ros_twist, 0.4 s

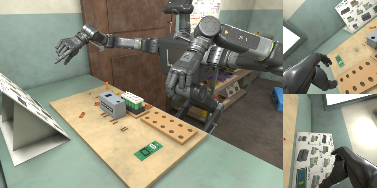R 681 -240 249, 67 -24 -70, 59 74 31, 72, tips 15 -12 123, 15 105 124, 6 43 75, -10 40 66, -21 39 60. L 483 284 211, 0 0 -100, -100 1 0, 53, tips 15 -12 125, 24 -81 126, 6 -81 125, -10 -40 66, -21 -39 59. Base. Camera 952 608 468, -61 -67 -43, -74 68 -1

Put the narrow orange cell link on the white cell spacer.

right_twist: {linear: {x: -0.023, y: 0.134, z: -0.092}, angular: {x: 0.37, y: 0.96, z: 0.01}}
right_gripper: {position: 0.072}
right_thumb: {thumb_x: 0.000, thumb_y: 0.000, thumb_z: 0.000}
right_index: {index_x: 0.000, index_y: 0.000, index_z: 0.000}
right_middle: {middle_x: 0.000, middle_y: 0.000, middle_z: 0.000}
right_ring: {ring_x: 0.000, ring_y: 0.000, ring_z: 0.000}
right_little: {little_x: 0.000, little_y: 0.000, little_z: 0.000}
left_twist: {linear: {x: 0.000, y: 0.000, z: 0.000}, angular: {x: 0.00, y: 0.00, z: 0.00}}
left_gripper: {position: 0.054}
left_thumb: {thumb_x: 0.000, thumb_y: 0.000, thumb_z: 0.000}
left_index: {index_x: 0.000, index_y: 0.000, index_z: 0.000}
left_middle: {middle_x: 0.000, middle_y: 0.000, middle_z: 0.000}
left_ring: {ring_x: 0.000, ring_y: 0.000, ring_z: 0.000}
left_little: {little_x: 0.000, little_y: 0.000, little_z: 0.000}
cmd_vel: {linear: {x: 0.000, y: 0.000}, angular: {z: 0.000}}
